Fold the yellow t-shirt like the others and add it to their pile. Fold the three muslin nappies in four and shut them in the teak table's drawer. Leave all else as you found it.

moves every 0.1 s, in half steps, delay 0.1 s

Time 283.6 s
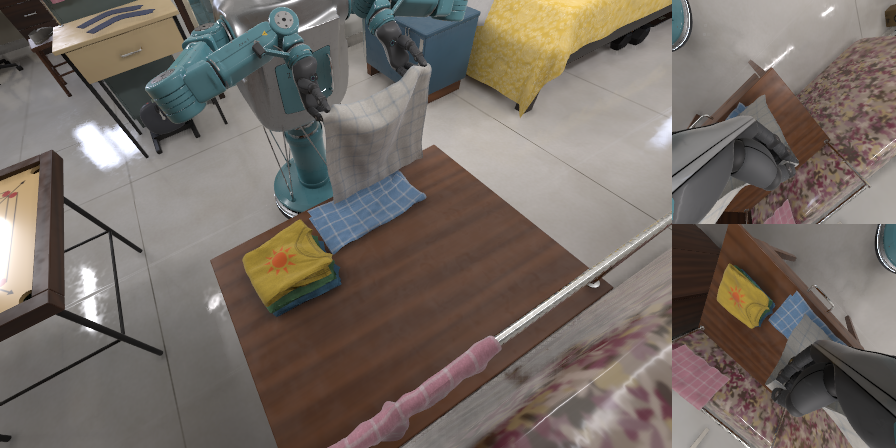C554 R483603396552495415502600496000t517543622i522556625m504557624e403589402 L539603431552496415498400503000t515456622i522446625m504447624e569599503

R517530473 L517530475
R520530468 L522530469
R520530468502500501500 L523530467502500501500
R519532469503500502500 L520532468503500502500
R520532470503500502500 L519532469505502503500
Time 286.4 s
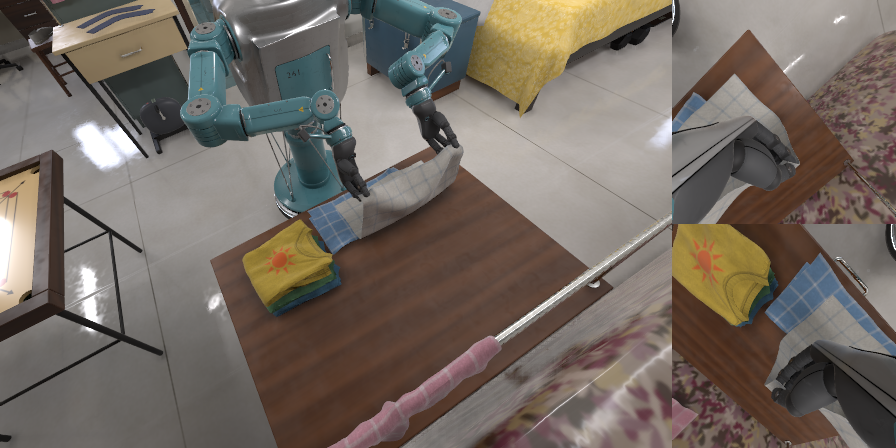C554 R501639366552510415495600508000t517543622i522556625m504556624e411607403 L558640400552510415505401492000t515456622i522446625m504447624e564615499

hold
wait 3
R495502507503500502500 L495502507502500501500
R489504512505500503500 L493506514505500503500
R484506516507500505500 L489508519507500505500
R483508517507500505500 L488508521508500506500
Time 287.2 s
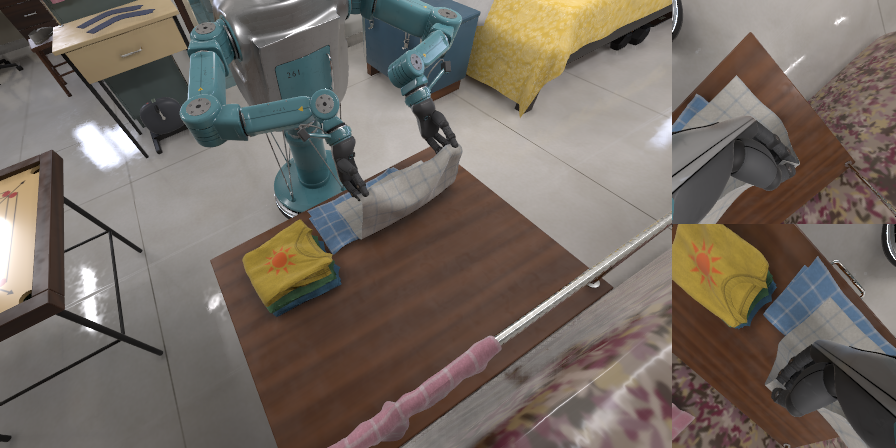C554 R500640367551512415494599510000t517543622i522556625m504556624e410607402 L557640401552512415506401490000t515456622i522446625m504447624e564615499

R484512520508500506500 L489510524511500505500
R482514522511500505500 L487514525511500505500
R481516524513500506500 L485516526510500507500
R480518525512500508500 L483518527510500507500
R480520525510500507500 L485520529512500508500
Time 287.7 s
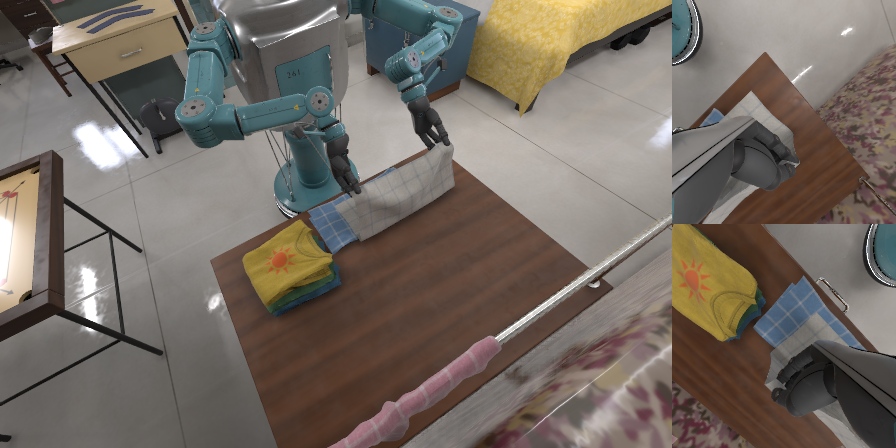C554 R496643372551522417489598519000t517543622i522556625m504556624e408607402 L554644408551522416511402481000t515456622i522446625m504447624e565615501

R479524527510500507500 L484524530510500507500
R479528527507500505500 L482528529507500505500
R478532529 L482532529m500503499
R479534527 L484534530
R481536528 L484538530
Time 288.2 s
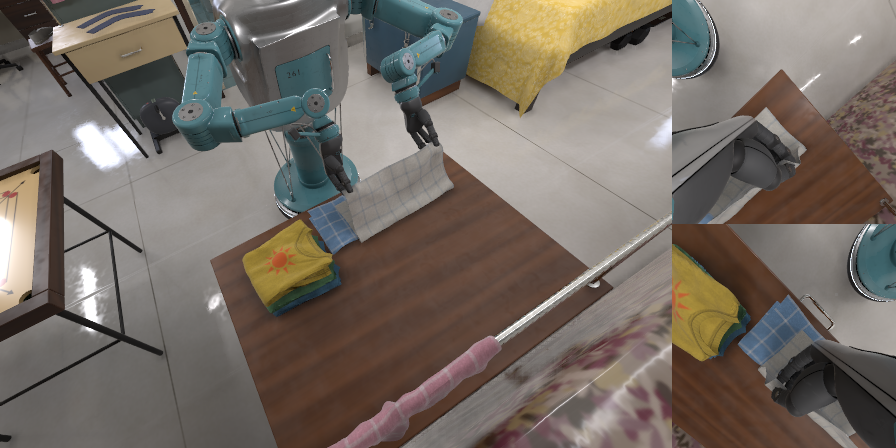C554 R490650380550530418485596525000t517543622i522556625m504556624e405609402 L549650415549529418515404475000t515456622i522446625m504447624e566618504

R483538525 L483538527
R484540523502500501500 L486540524502500501500
R486536520507500505500 L488536521507500505500
R489534516513500509500 L490534518514498507500
R489530512521500512500 L491530513521500512500
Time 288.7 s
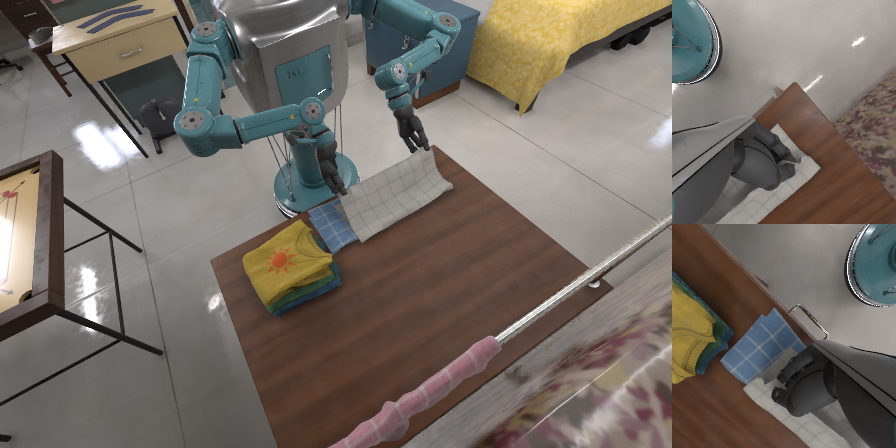C554 R486660386549532419484595527000t517543622i522556625m504556624e402615403 L546660423549532419517405473000t515456622i522446625m504447624e566623508

R492528512526500515500 L492528512525500517500
R494524508526500515500 L493526510525500517500
R495522507521500515500 L495524507523500513500
R497520505518500512500 L495520504519500511500
R498518503516500511500 L498518503516500511500
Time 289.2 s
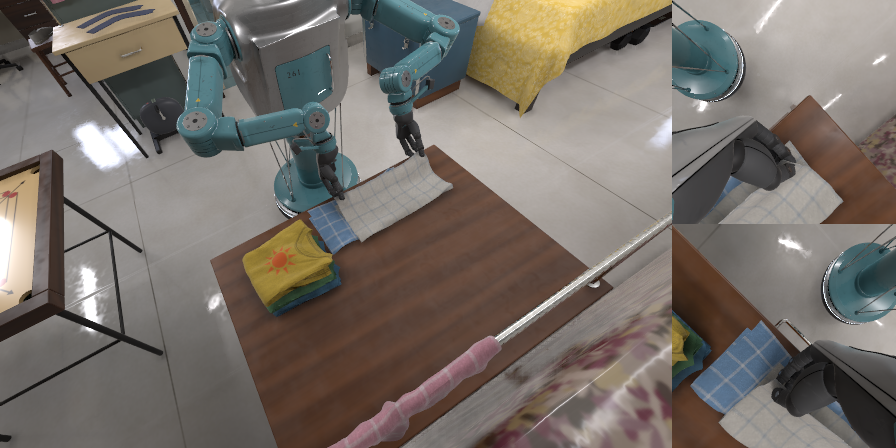C554 R484668389544553427473585545000t517543622i522556625m504556624e404615403 L544669426544553428528415455000t515456622i522446625m504447624e565623505

R499510502m500497499
R500504500503500502500 L499504502503500502500
hold
L500500500
hold
Rt500507497i499492497m500498499 Lt502489496i499509496
Rt500505499i499493498m500499500 Lt501497499i499504498m500499500
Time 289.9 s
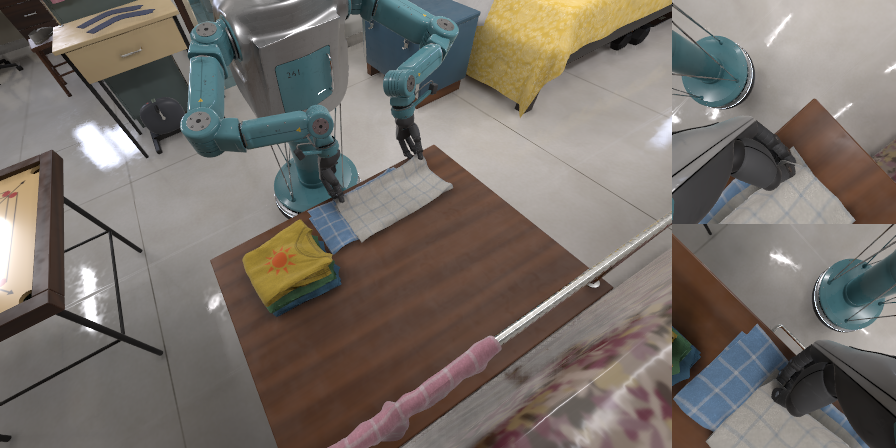C554 R483671390541561432468580552000t516543622i521556625m504556624e405615404 L543671427541561432532420448000t515456622i522446625m504447624e564623504

Rt500504499i499494498 Lt500505501i499498500m500497501
Rt500503500i499495499 Lt500508502i499497500m500496501
Rt500502500i500496499m500500499 Lt501511502i500494501m500494501
Rt499497500i500500499m500502500
R500498500t499492501i500504500m500504501 Lt500504500i500497500
Rt499491502i500505501m500504502
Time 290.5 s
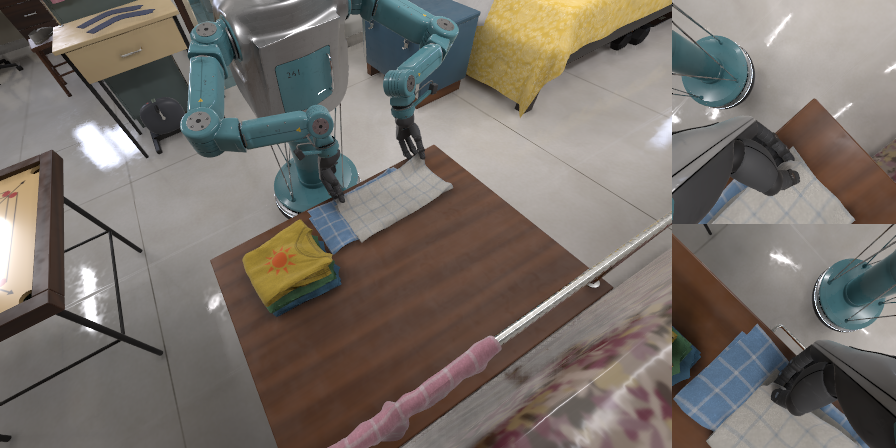C554 R483671390541561432468580552001t516541623i521556624m504557624e405615404 L543671427542561432532420448012t515467624i521440626m504440625e564623504

Rm500503501 L500498500
hold
Rt500496500i500503500m500503500 Lt500502500i500498500m500498500
hold
hold
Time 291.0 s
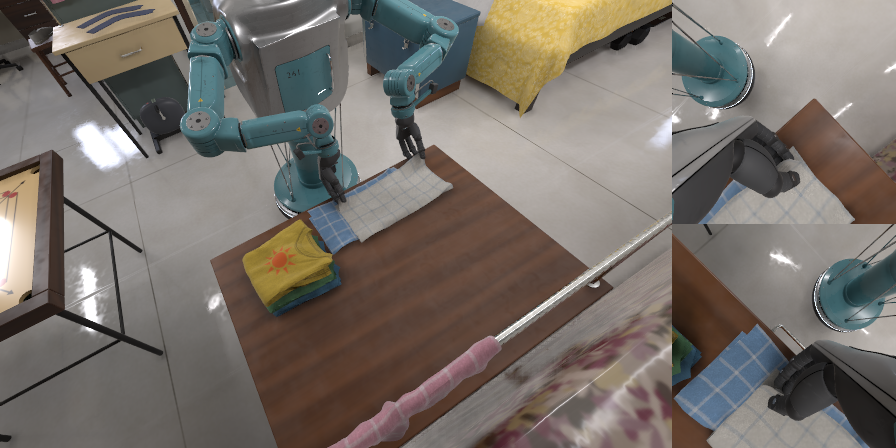C554 R483671390541561432468580552016t515532625i521562626m504562626e405615404 L543671427542561432532420448014t515468624i521439625m504438625e564623504

hold
R500498500t500498500i500502500m500502500 L500498500t500502500i500498500m500499500
hold
R498498503i500502500m500502500 L498498503t500502500i500497500m500498500
R495498507 L495498507m500498500
R492496512t500498500i500502500m500502500 L492496512t500502500i500498500m500497500
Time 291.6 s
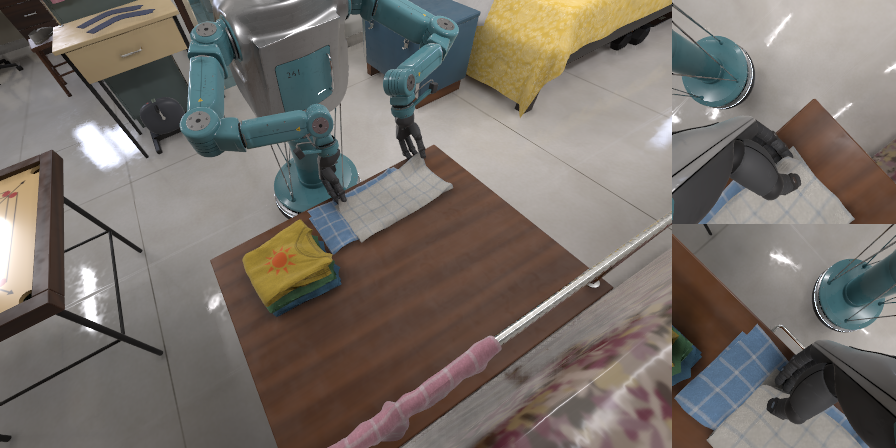C554 R483670390541561432468580552021t515529624i521565626m504565626e405615403 L543671427541560432532420448019t515471624i521436625m504436625e564623504

R489494516i500501500 L490494515m500498500
R488494521i500501500e491492496 L488494521t500502500i500498500m500498500
R486494524 L487494523i500499500
R485494526 L485494526i500499500
R482492526 L482494526
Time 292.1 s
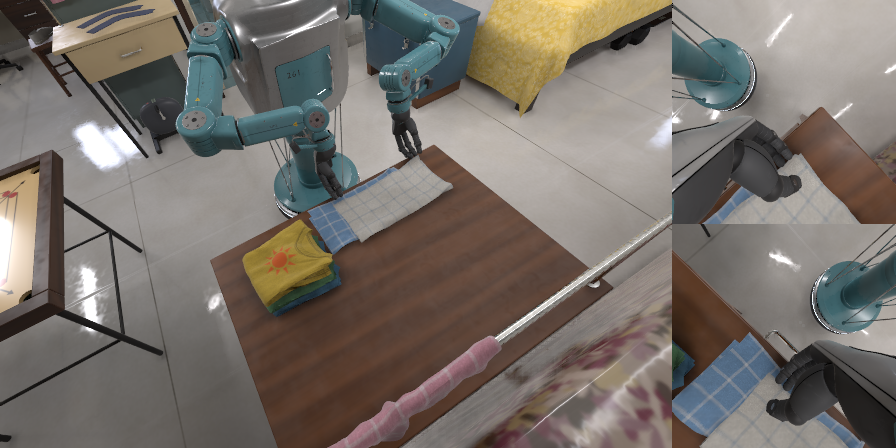C554 R480669395541560432469580552025t514527624i521567626m504567626e403614403 L540669431541560432532420448025t515473624i521433625m504433625e566623506

R485494521 L485496521
R492498512 L493498510
hold
hold
hold
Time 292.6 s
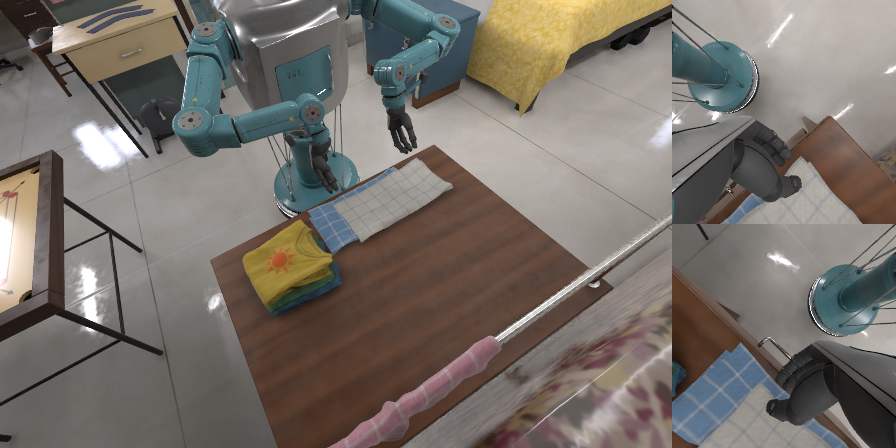C554 R478668399541560432468580552025t514527624i521567626m504567626e401614403 L538668436542560432532420448025t515473624i521433625m504433625e566624508

R503488499497500498500 L500488500497500498500
R503476499492500494500 L500474500492500494500
R501466498488500492500 L501464498488500492500
R502464497487500491500 L502462494487500491500
R507460493485500490500 L504460491484500491500
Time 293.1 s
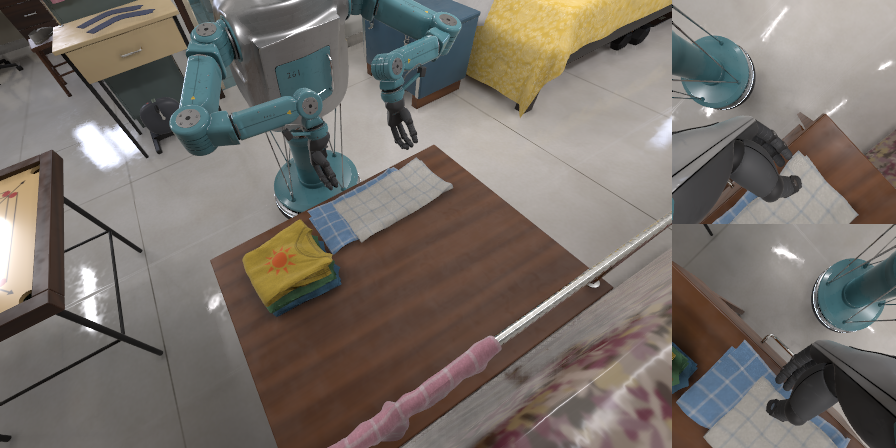C554 R478663399544554428472584547025t514527624i521567626m504567626e401613403 L538663435544554428528416453025t515473624i521433625m504433625e567622508

R508458491482500490500 L505458489482500490500
R511458488481500489500 L506458487480500486500
R513462485479500485500t501499500i500501500m500501500 L509462484479500485500t500501500
R518464481474500482500 L511466476475500483500
R521466476469500481500t500499500i500501500 L516468470471500482500i500499500m500499500
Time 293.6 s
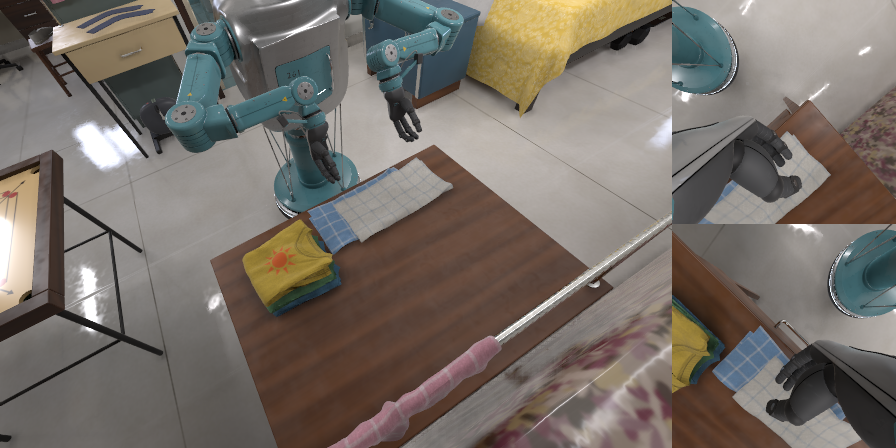C554 R481651395548536420482593531026t515527624i521567626m504567626e400609402 L540651431549536420519407469026t515473624i521433625m504433625e568619508

R527466468469500481500t500499500 L519470462469500481500t501501500
R532468461469500481500t500498500i500501500m500501500 L523472455468500480500t501502500i500498500m500498500
R535472453469500481500 L528476449469500478500i500499500
R538474448469500481500t500498500i500502500m500502500 L530480446470500480500t500502500i500498500m500498500
R542478446472500481500 L533482442471500482500i500499500
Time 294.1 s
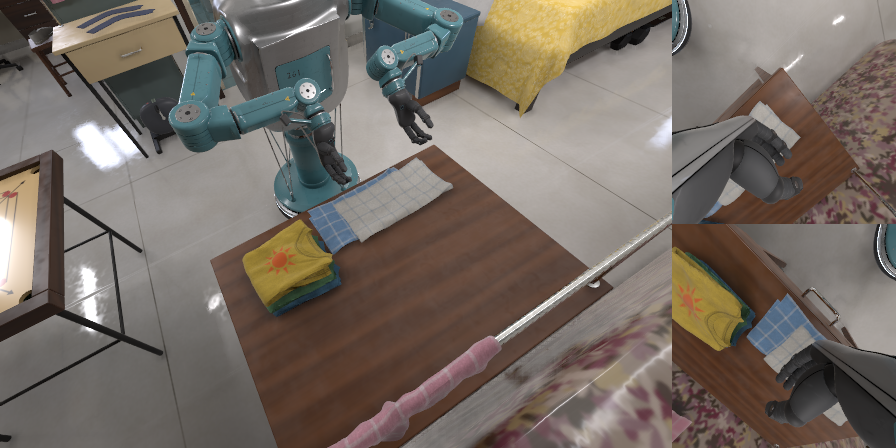C554 R489642385552504414498600503029t515525624i521569626m504569626e402609402 L546643419552503415501400497029t515475624i521431625m504431625e568619507

R542482446474500482500t500498500i500502500m500502500 L534486441474500485500i500499500
R539486447477500484500t500499500 L533490442477502484500t500501500i500499500m500499500
R537488450477498487500t500499500i500501500 L529492444479502485500t500502500m500499500
R533490455481498489500 L527494450481500489500i500499500
R529494462485500490500 L524498458484500491500
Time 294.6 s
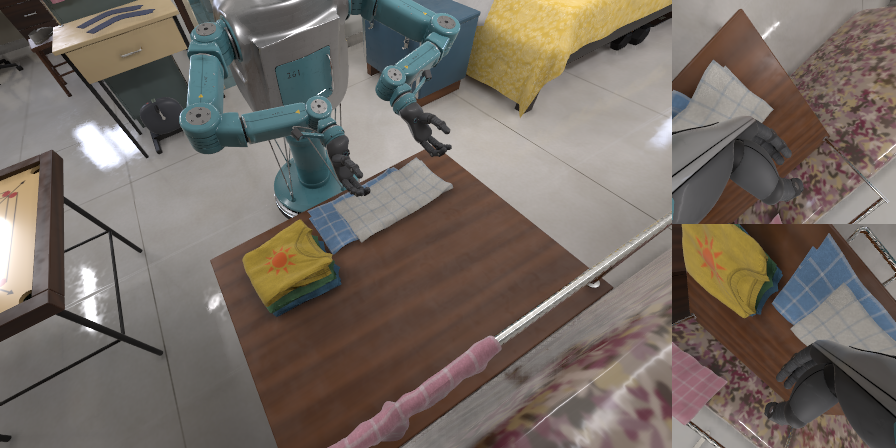C554 R499636371551477417512597480033t515523624i521571626m504571626e407612403 L554638404551477417488403520033t515477624i521429625m504429626e565622504

R518498478490500493500 L515500474490500493500
R506500492
hold
hold
hold
L500500500
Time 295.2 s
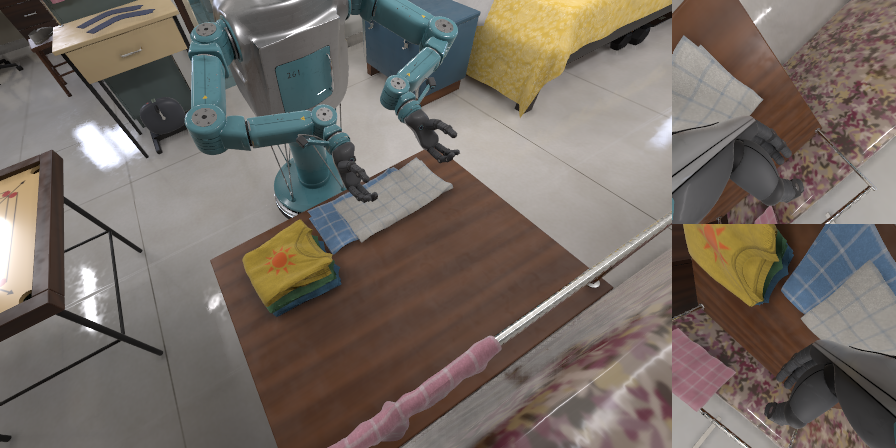C554 R502635367550470418515595474033t515523624i521571626m504571626e409613403 L556638400550470419484405525034t515478624i521429625m504429626e563623502

B501500500
B504496500
B508490500
B514483500
B521475500
B526469500
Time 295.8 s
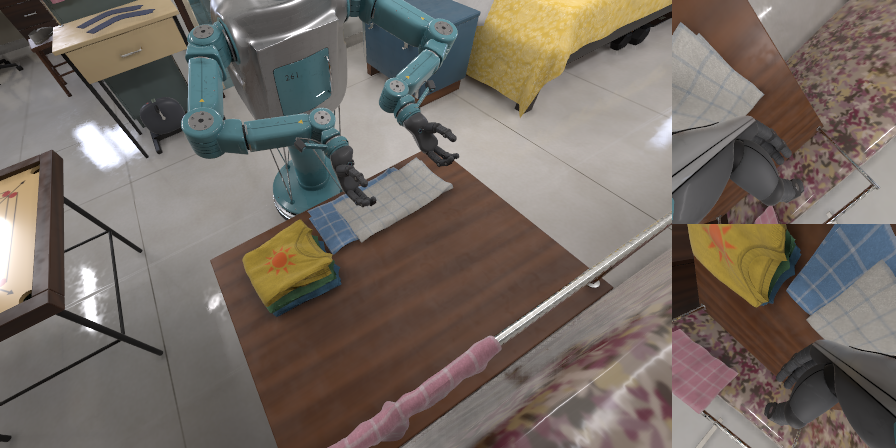C554 R500635362550470418515595474033t515523624i521571626m504571626e407613398 L555638395550470419484405525034t515478624i521429625m504429626e562623497

B530463500
B534459500
B538455500
B541451500
B543449500
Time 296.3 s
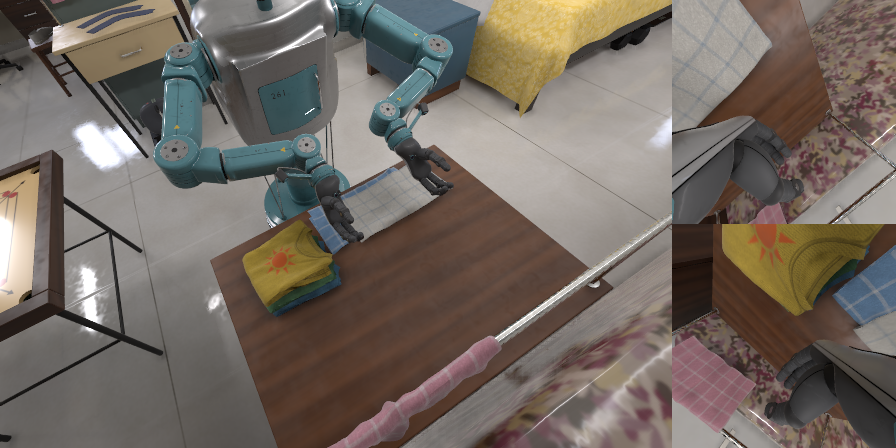C554 R492635336550470418515595474033t515523624i521571626m504571626e399613373 L546638369550470419484405525034t515478624i521429625m504429626e553623471

B543448499
B543448499
B543448500
B541450500
B539453500
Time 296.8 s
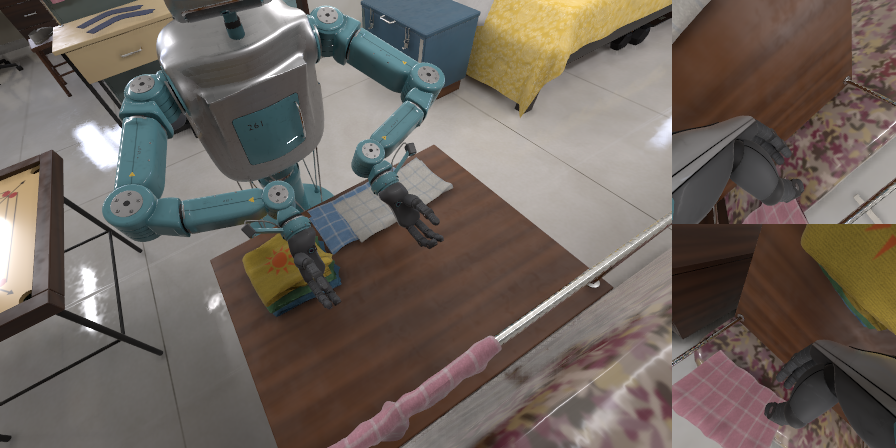C554 R479635300550470418515595474033t515523624i521571626m504571626e386613337 L534638333550470419484405525034t515478624i521429625m504429626e541623436

B536457500
B532462500
B527468500
B522473500
B517479500
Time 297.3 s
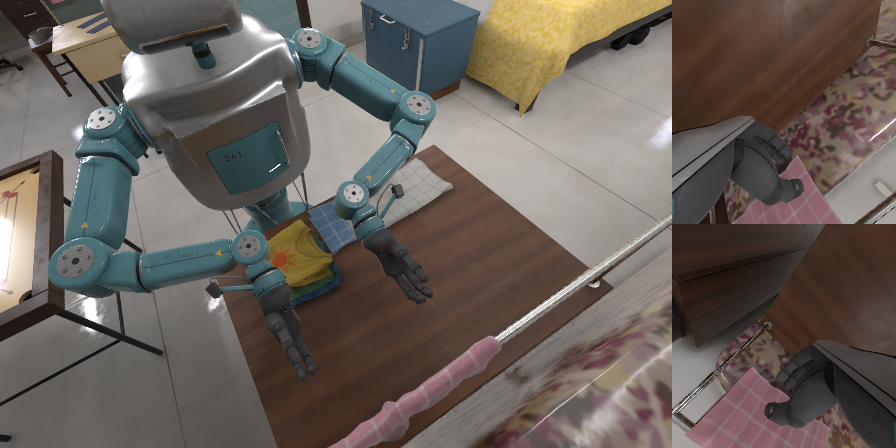C554 R470635272550470418515595475033t515523624i521571626m504571626e377613309 L524638305550470418484405525034t515478624i521429625m504429626e531623408

B511486500
B505494500
hold
hold
hold
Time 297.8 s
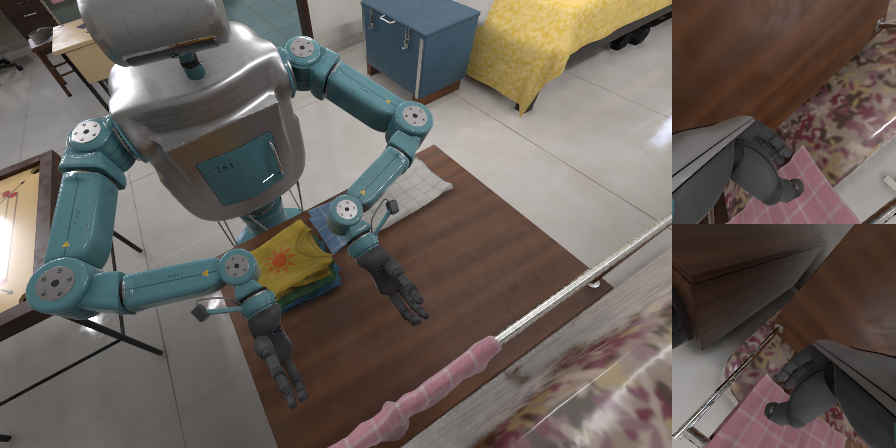C554 R467635265550470418515595474033t515523624i521571626m504571626e374613301 L521638297550470419484405525034t515478624i521429625m504429626e528623400

hold
R505506493497500498500 L506508492497500498500
R511514488493500495500 L511516484493500495500
R514522483490500493500 L513524477490500493500
R515522481488500492500 L517528475488500492500
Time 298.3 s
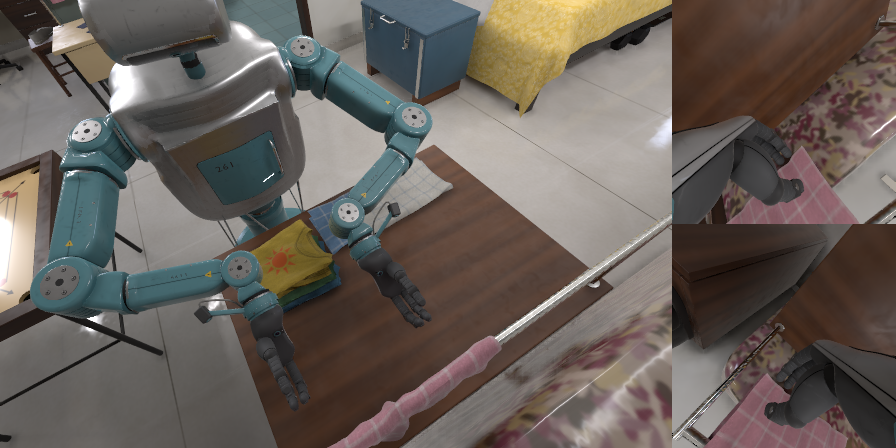C554 R468636263549468419517595472033t515523624i521571626m504571626e375615302 L522639296549468419483405528034t515478624i521429625m504429626e528624399

R516526480487500491500 L520532470487500491500
R519528476486500493500 L522532469484500491500
R519528476486500493500 L520532470486500493500
R516524480487498491500 L519530472488500492500
R512520482490500493500 L515524474490500493500
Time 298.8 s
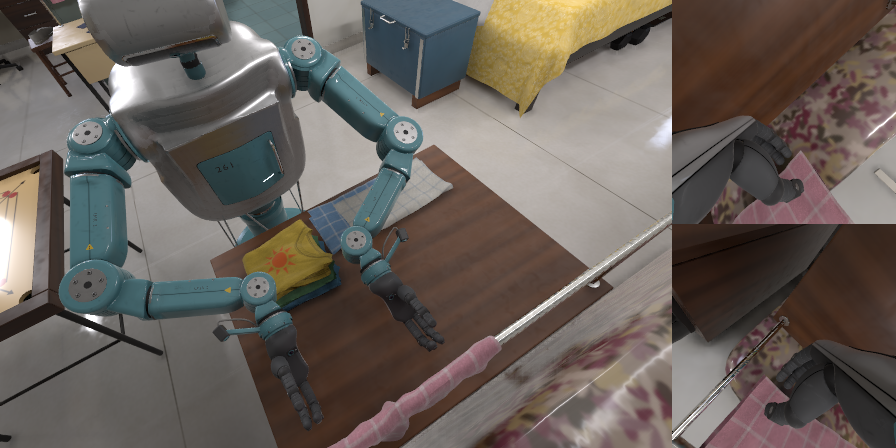C554 R472643258546455424523589461033t515523624i521571626m504571626e380622305 L527647288547454424476411539034t515478624i521429625m504429626e522630396

R510516485492500494500 L511520481492502494500
R507508490 L507512490
R502504497 L504504498498500499500
hold
L500500500
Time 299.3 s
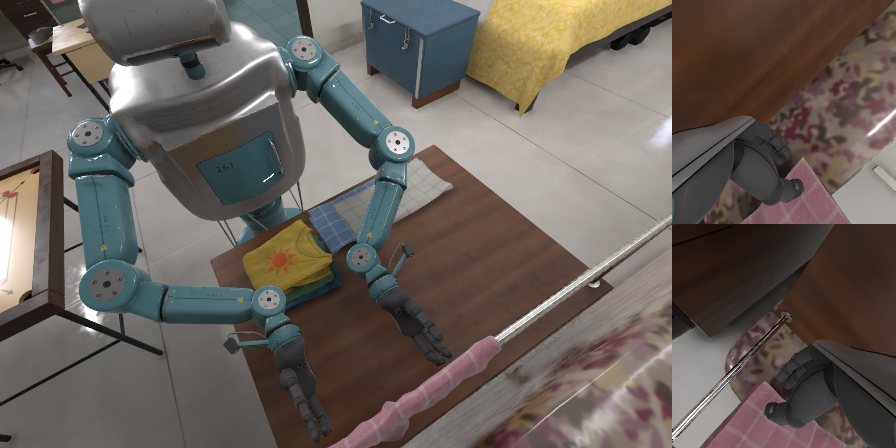C554 R474645255544448427527585455033t515523624i521571626m504571626e383625307 L530650284544448427473415545034t515478624i521429625m504429626e518633393

hold
hold
hold
R499500502 L499500502
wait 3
R505500493 L505500493
R507500486498500499500 L509500487498500499500
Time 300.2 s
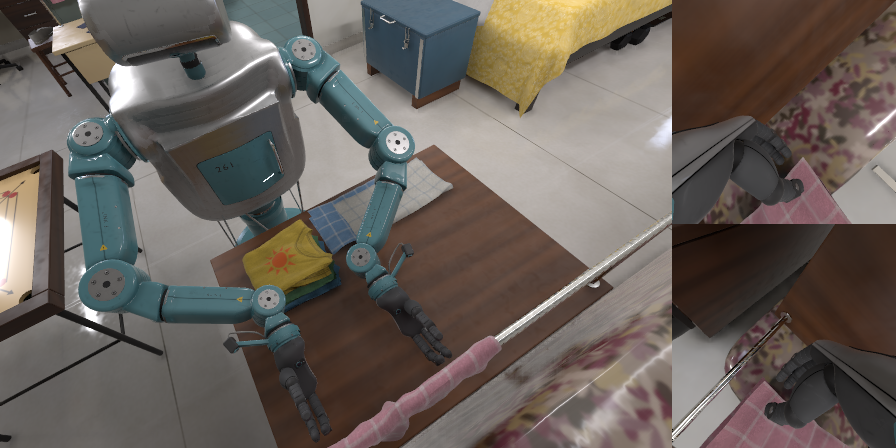C554 R474646255544448427527585456033t515523624i521571626m504571626e383625307 L530651284544448427473415545034t515478624i521429625m504429626e518633393

R512500479497500498500 L512500479497500498500
R514500480 L511500476
R514500480497500498500 L510498478498500499500
R511498481 L511496481497500498500
R510498485497500498500 L510496485497500498500
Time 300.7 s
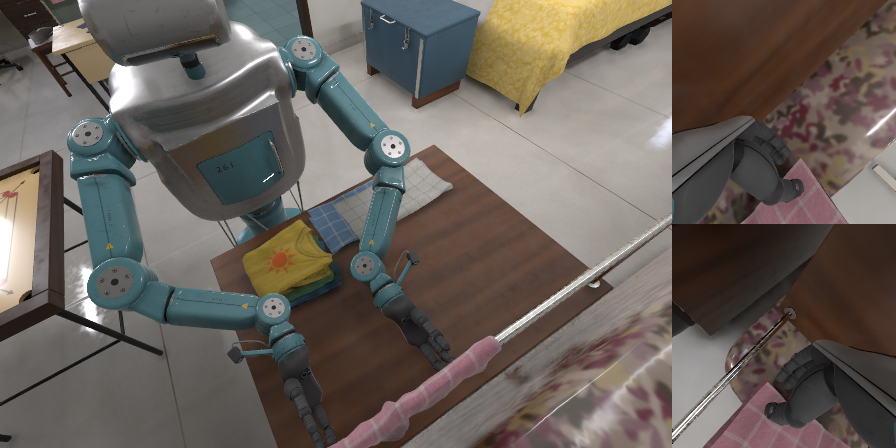C554 R477645250543446428528584454033t515523624i521571626m504571626e387625308 L532650279544446428472416546034t515478624i521429625m504429626e514633389

R507496486t500501500i500499500m500499500 L506494487497500498500t500498500i500501500m500501500
R506492492498500499500 L505490493t500496500i500502500m500502500
R503486495t500502500i500497500m500498500 L502486497t500499500m500503500
R502482497t501505499i500496499m500498499 L501482498t500498500m500502500
R499484497t500501500i500499500 L501484498t501492499i500505499m500503499
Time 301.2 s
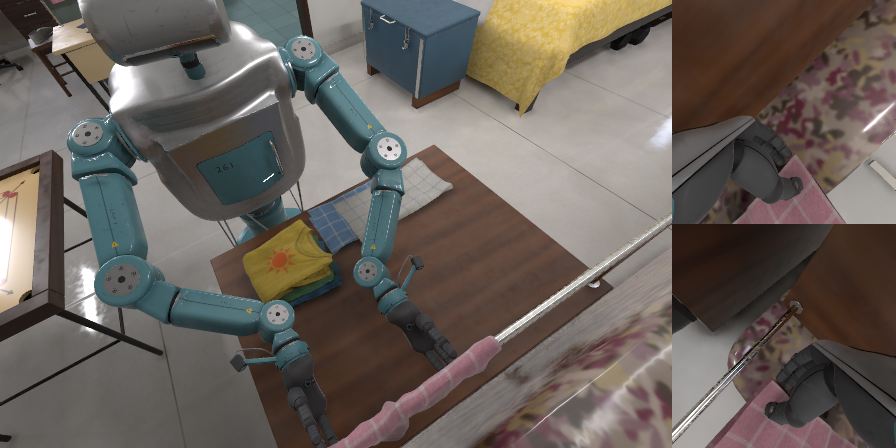C554 R479644247543444429529583452031t515524624i521570626m504570626e389625309 L534648277543443430470418548030t515475624i521430625m504431626e513632387

R500490500m500499500 L500490500t500499500i500501500m500501500
R500496500 L500496500t500493499i500505499m500502499
Lt499503501i500498501m500499501
hold
hold
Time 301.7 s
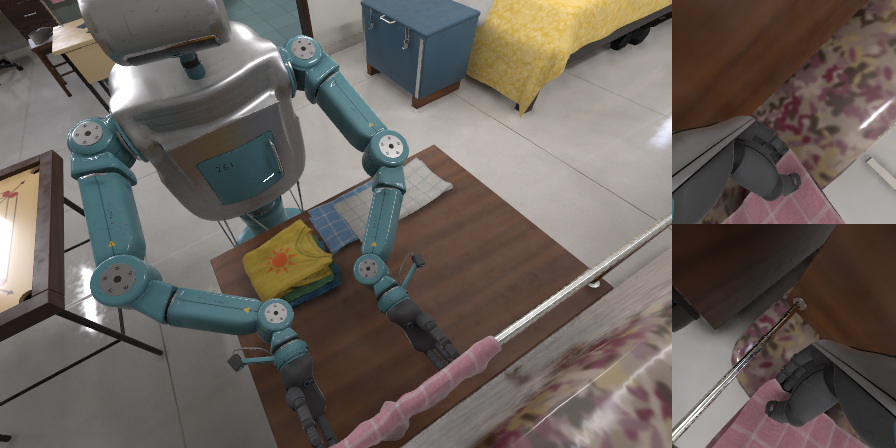C554 R479641247543444429529583452028t515525624i521569626m504568625e389624308 L534646277543444430470417548022t515470624i521434625m504433625e513631387

Lt500502500m500499500
hold
R500504500
R500512500
R502518501
R502518501 L501500498
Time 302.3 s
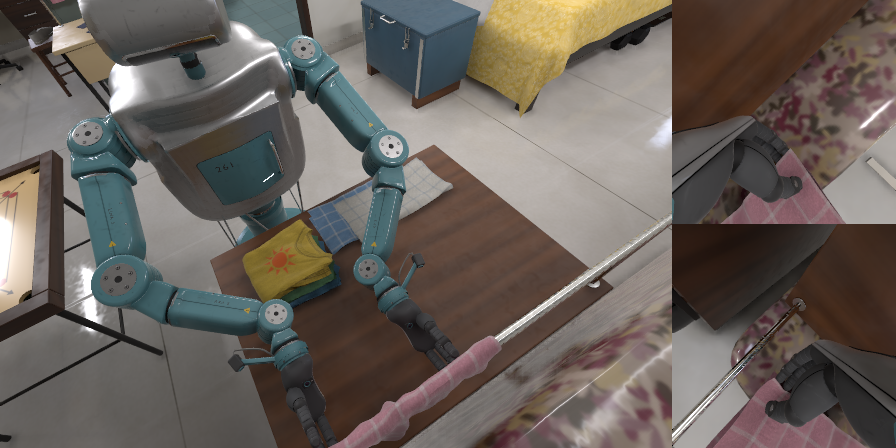C554 R479642247543444429529583452028t515525624i521569626m504568625e389625308 L534646276543444430470417548028t515474624i521432626m504431626e513631387

R500512500
R499506497
R502502494
R507500490 L501500498
R506500492
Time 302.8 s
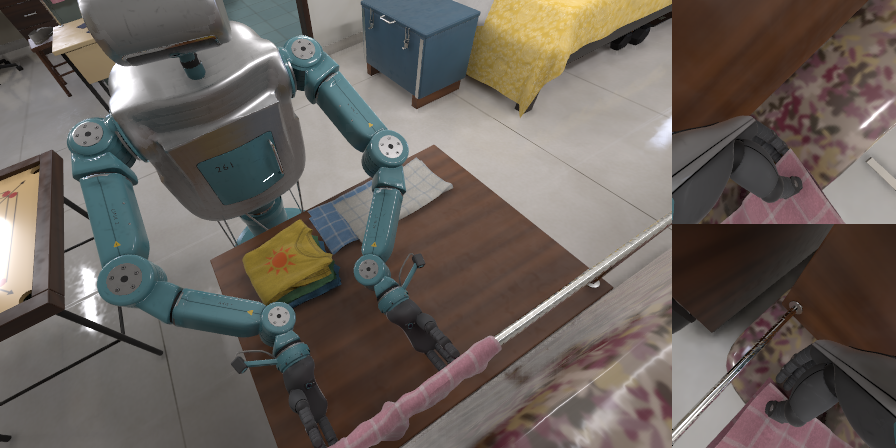C554 R479645246543444429529583452028t515525624i521569626m504568625e390626309 L534646276543444430470417548028t515474624i521432626m504431626e513631387

R503496495
R501494498
R500490500
R499486502
R499482502 L500498500
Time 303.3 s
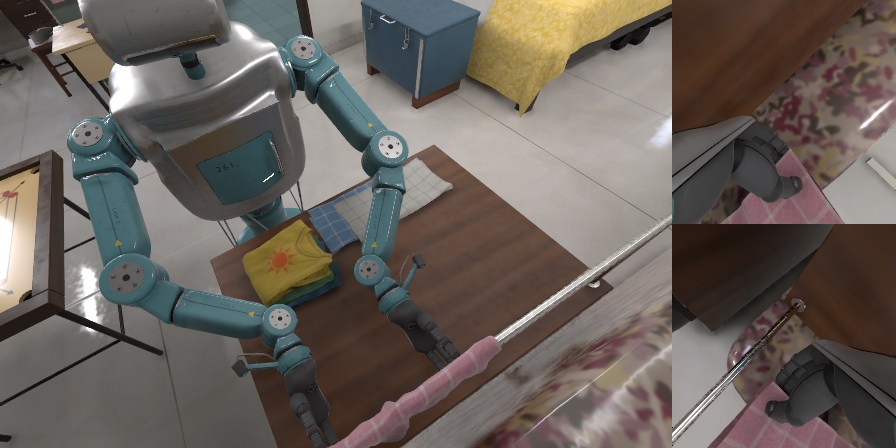C554 R480644245543444429529583452028t515525624i521569626m504568625e391625309 L534646276543444430470417548028t515474624i521432626m504431626e513631387

R500484500
R500492500
hold
hold
Rt500501500i500498500m500499500 Lt500498499i500503499m500502499
Rt501507499i500495499m500497499 Lt501492499i500506499m500504499
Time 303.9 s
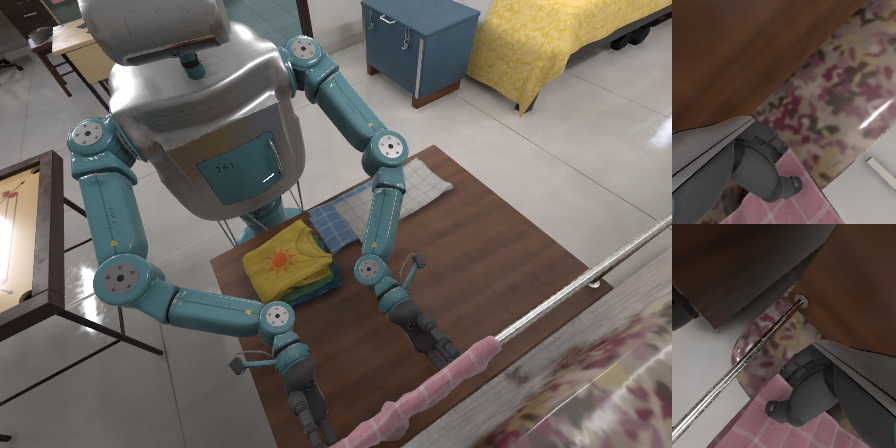C554 R480641245543444429529583452028t515525624i521569626m504568625e390624309 L534646276543444430470417548028t515474624i521432626m504431626e513631387

Rt500502500i500498500m500499500 Lt500498500i500502500m500501500
Rt500508498i500495498m500497499 Lt501493499i500504499m500502499
Rt499500500i500499500m500498500 Lt500503500i500499500m500499500
Rt500501500i500499500m500499500 Lt500497500i500502500m500502500
Rt501506499i500496500m500498500 L499500502t499502501i500500501m500501501
Rt500499500i500501500m501500500 Lt500498500i500501500m500501500
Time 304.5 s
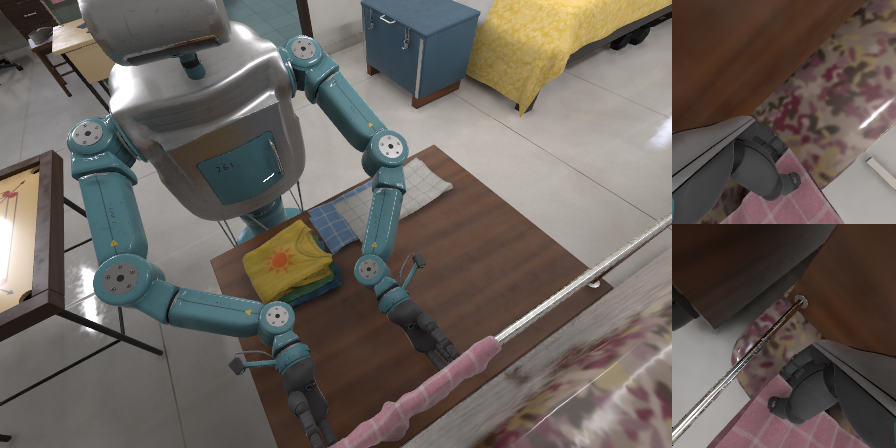C554 R480641245543444429529583452019t515531624i521564625m504565625e390624309 L534646276543444430470417548019t516469624i521436625m504434625e513631387

Rt500505499i500497499m500497499 Lt501491498i500506498m500504499
Rt499496502i500502501m500500501 Lt500501500i500499500m500501500
Rt500496501i500502501m500501501 Lt500503501i500498501
R499498502t500502500i500499500m500499500 Lt500498500i500502500m500501500
Rt500501500i500498500m500498500 Lt501488497i499508498m500504499
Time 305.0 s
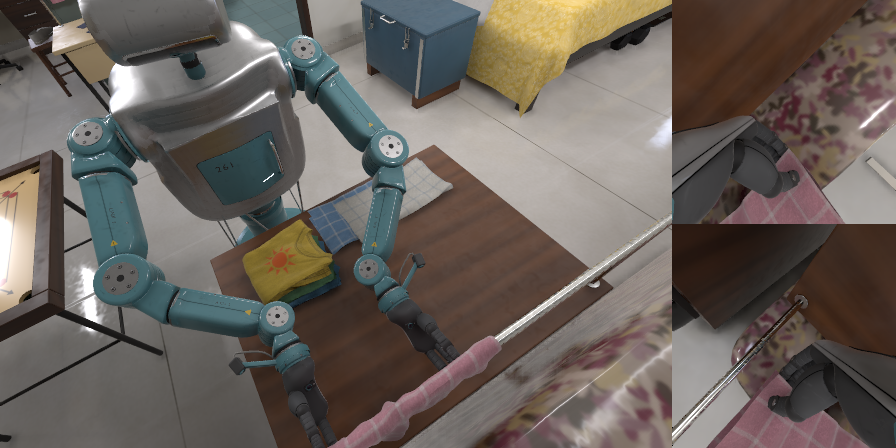C554 R480641245543444429529583452017t515531624i521563625m504564625e390624309 L534646276543444429470417548016t516468624i521437625m504437625e513631387

Rt500506499i500497499m500498499 Lt501483494i499511496m500506498
Rt501511497i500493498m500496499
Rt500501500i500499500m500499500 Lt500496498i500503499
Rt500502499i500498500m500498500 Lt501493498i500506499
Rt499494502i500503502m500501501 Lm500501500
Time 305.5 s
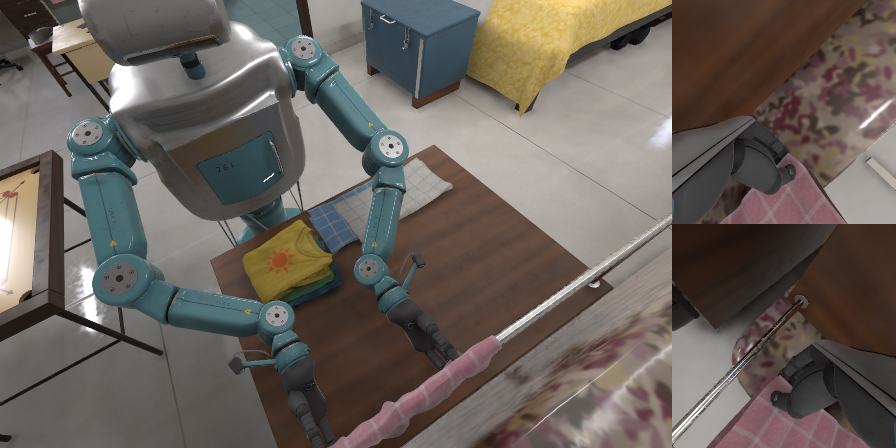C554 R480641246543444429529583452006t516538623i521558624m504560625e390624308 L534646276543444430470417548000t516458621i520444623m504442623e513631387

Rt500502500i500499500m500499500 Lt501491497i500507498m500502500
Rt500497501i500500501m500499500 Lm500503500
Rt500499500i500499500m500499500 Lt501490496i500508497
Rt500505499i500496499m500498500
Rt500499500i500499499m500501500 L499498502i499509497m500502499
Rt501505499i500495499m500498500
Rt500498501i500500501 L500500500t500489496
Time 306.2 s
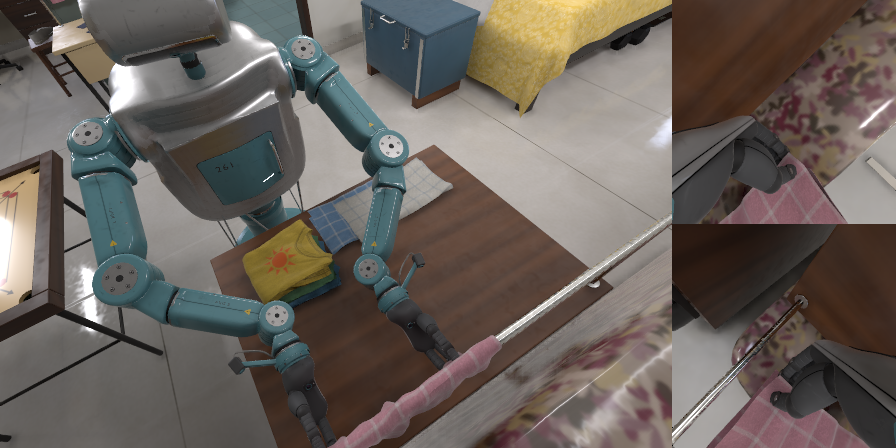C554 R480641246543444429529583452005t515538623i521556624m504559625e390624308 L534645276543444429471417548000t516458622i521444624m504445624e514631387

Rt500502500i499500500m500499500 Lt501489496
Rt501509497i499495498m500496498 Lm501502499
Rt501515495i499491496m500495498
R499500502t501513495i500491497m500495498
Lt501489496
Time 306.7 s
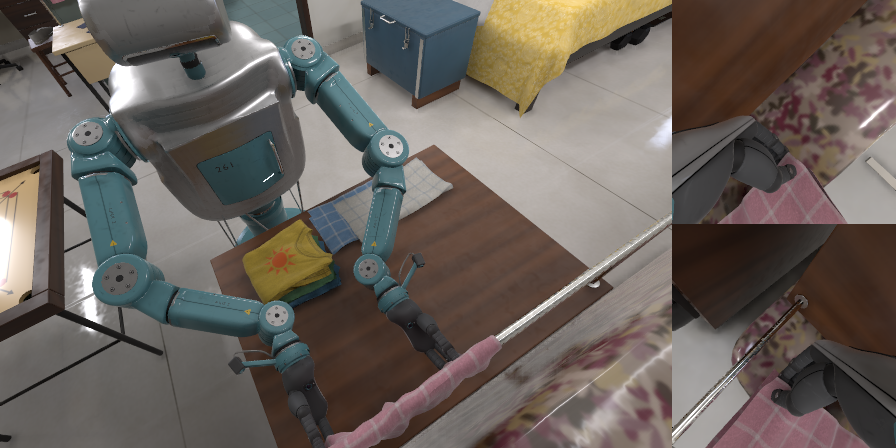C554 R480641246543444429529583452000t516542623i520554624m504554623e390624308 L534645276543444430470417548000t516458622i520444624m505445623e513631387

Rt502512495
Ri499491496
Rt502512495m500498499 Li500510496m500503499
hold
hold
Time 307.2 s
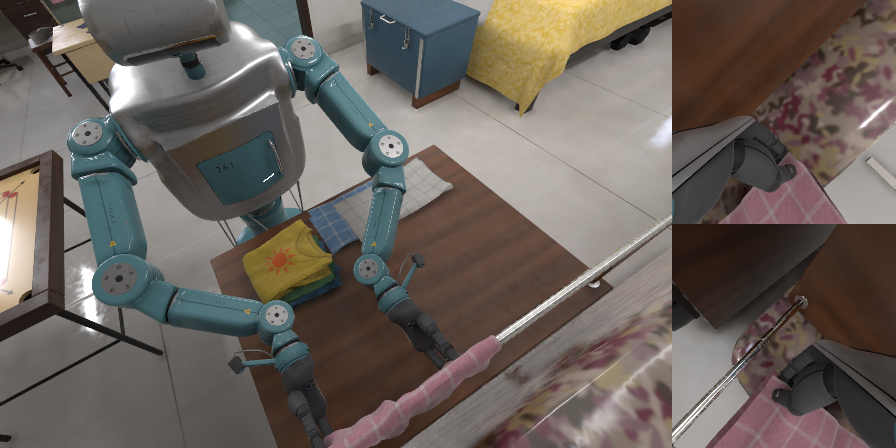C554 R480641246543444429529583452000t515543622i521554624m504553623e390624308 L534645276543444429470417548000t516457622i521444625m505445623e513631387

Lt501488495
hold
hold
R494496508502500501500e493488493 L496494509502500501500
R489490516503500502500e482484488 L489490519503500502500
R481484524505500503500 L485484529505500503500
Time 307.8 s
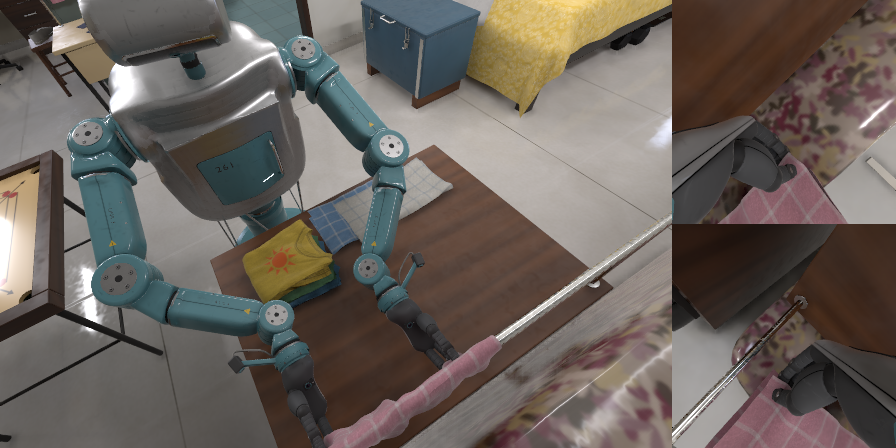C554 R479641246543444429529583452000t515543622i521554624m504553623e389623308 L534645277543444429471417548000t517457622i521444625m505445623e514631388

R479484527507500505500 L483482532507500505500
R480482530507500505500 L481480531507500505500
R481484528507500505500 L481482531507500505500
R481486524505500503500 L483484527505500503500
R485488519505500503500 L489488524503500502500
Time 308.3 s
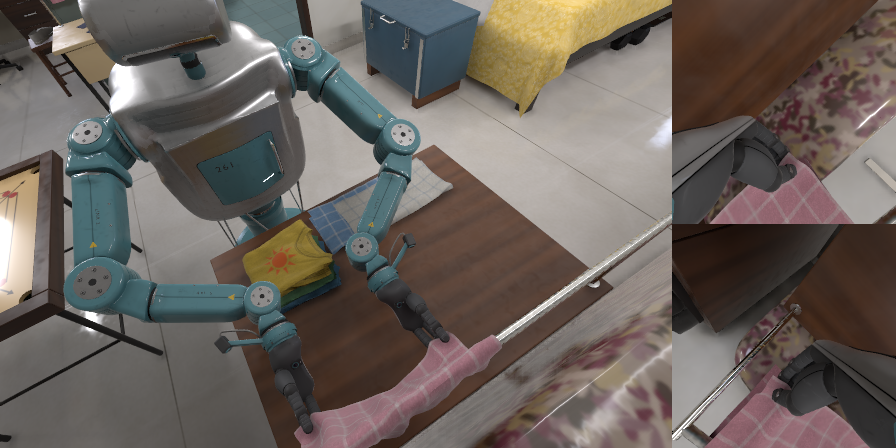C554 R474637253545450426526587457000t515543622i521554624m504553623e382619304 L529641285545450426474413543000t517457622i521444625m505445623e521629394

R492492512 L494494513
L498498503502500501500e504492501
L500500500e502492497
hold
hold
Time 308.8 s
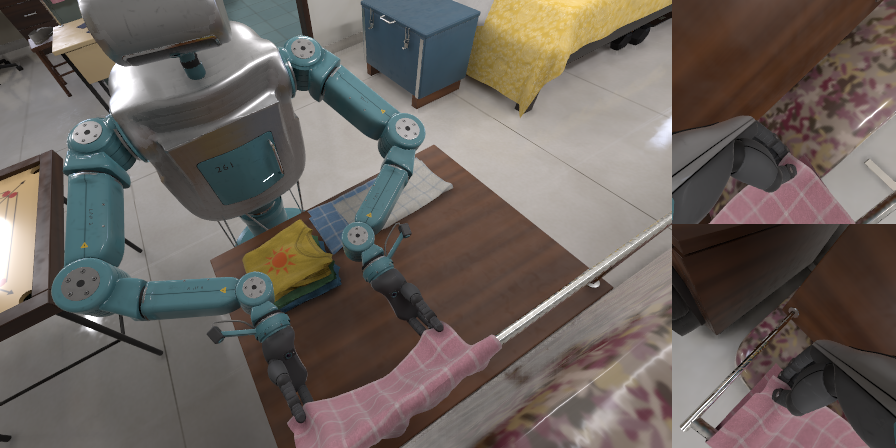C554 R472635256546452425525588459000t515543622i521554624m504553623e379618303 L528639288546452425475412541000t517457622i521444625m505445623e524628396

hold
R495494507502500501500 L497492505
R491486513503500502500 L492482512502500501500
R489478516503500502500 L490474518503500502500
R489476516503500502500 L489472519505500503500
